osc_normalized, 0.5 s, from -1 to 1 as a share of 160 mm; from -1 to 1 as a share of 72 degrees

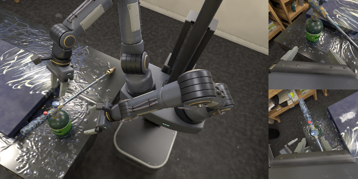R 353 -410 336, 41 -1 -91, -32 -94 -13, 53. L 348 -278 168, 27 -69 -67, -93 -37 0, 110. Camera 629 -28 982, -55 -14 -82, -42 90 13

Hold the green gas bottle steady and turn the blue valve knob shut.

[0.033, -0.004, -0.063, -0.083, 0.014, 0.154, 0.04, 0.089, -0.235, -0.168, -0.068, -0.031, 0.022, -1.00]
